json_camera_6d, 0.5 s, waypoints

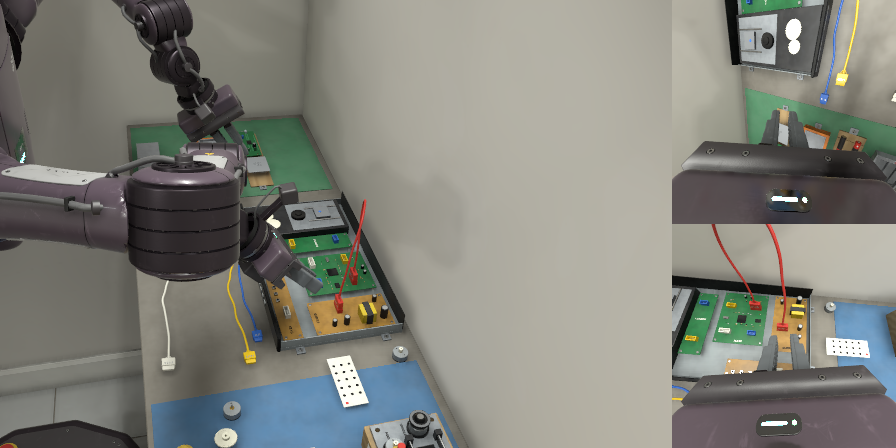R -40 87 1040, 61 49 62, 41 48 -78, 17. L -187 -138 1280, 42 64 64, -87 49 8, 12. Base. Camera 774, 7 -80 -59
{"right": {"position": [-0.040, 0.087, 1.040], "rotation": [0.681, -0.727, -0.090, 0.407, 0.477, -0.779], "gripper": 0.017}, "left": {"position": [-0.187, -0.138, 1.280], "rotation": [0.263, 0.589, -0.764, -0.869, 0.489, 0.078], "gripper": 0.012}, "base": [0.000, 0.000, 0.000]}

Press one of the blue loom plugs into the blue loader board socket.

{"right": {"position": [-0.063, 0.071, 0.998], "rotation": [0.323, -0.837, 0.441, 0.797, -0.010, -0.604], "gripper": 0.012}, "left": {"position": [-0.192, -0.126, 1.284], "rotation": [0.277, 0.677, -0.682, -0.908, 0.417, 0.046], "gripper": 0.015}, "base": [0.000, 0.000, 0.000]}
